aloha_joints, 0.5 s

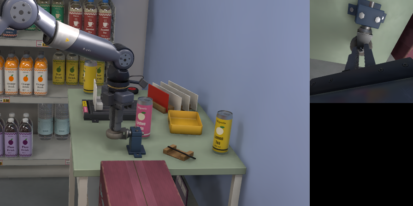R joints 4 54 56 0 70 167, 641 -43 88, -1 0 -100, 16 -99 0, 15. Torso joints 515. Base. Camera -78 -1360 712, 51 79 -34, 85 -52 8
[0.074, 0.948, 0.977, -0.003, 1.225, 2.913, 0.14, 0.515, 0.000, 0.000, 0.000]

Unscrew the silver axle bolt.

[0.074, 0.949, 0.973, -0.003, 1.230, 2.895, 0.00, 0.515, 0.000, 0.000, 0.000]
